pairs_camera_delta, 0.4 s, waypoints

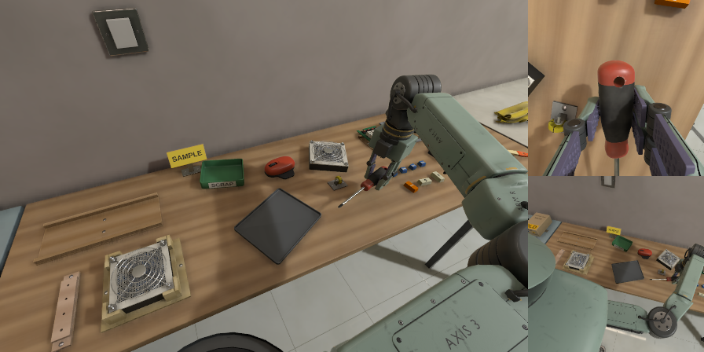R 310 3 675, 0 71 70, 60 56 -57, 32. Base. Head -20 44. Camera 539, 0 -72 -70

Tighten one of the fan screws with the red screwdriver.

position x=-76 y=-22 z=-24 rotation rx=+1.8 ry=-4.8 rz=-8.4 grip=-5 | base forward=+0 left=+0 turn_left=+0.0
